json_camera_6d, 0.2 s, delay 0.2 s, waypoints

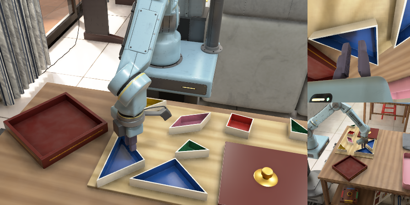R -57 112 925, -1 79 61, 52 53 -68, 15. Camera 718, 1 -80 -60
{"arm": {"position": [-0.057, 0.112, 0.925], "rotation": [0.856, -0.309, 0.415, 0.517, 0.525, -0.676], "gripper": 0.015}}

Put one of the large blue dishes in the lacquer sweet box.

{"arm": {"position": [-0.062, 0.140, 0.896], "rotation": [0.850, -0.319, 0.419, 0.527, 0.518, -0.674], "gripper": 0.015}}
